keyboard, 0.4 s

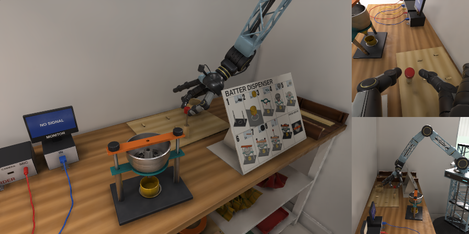R 60 370 771, -69 67 -26, -35 0 94, 43, tips 0 -34 175, 30 124 157, 0 32 178, -30 124 157. Camera 520, 1 47 88, 100 -2 0

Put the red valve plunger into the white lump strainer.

> x9 thumb 0 4 0 middle 0 -5 0
